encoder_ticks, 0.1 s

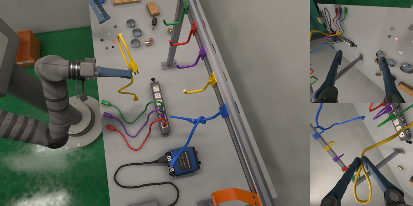R joints 39 15 -29 129 34 -111 -1, 622 -130 349, 96 5 -29, -29 37 -88, 6. L joints 61 83 -60 126 -98 57 -148, 489 265 232, 44 -55 -71, 1 79 -61, 124. Camera 685 -451 910, 5 34 -94, 100 -6 3
2491,2213,1721,3518,2431,783,2040,6,2737,2991,1366,3478,930,2691,366,124

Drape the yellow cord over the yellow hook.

2516,2253,1726,3518,2461,808,1989,0,2738,2990,1366,3478,930,2692,366,124
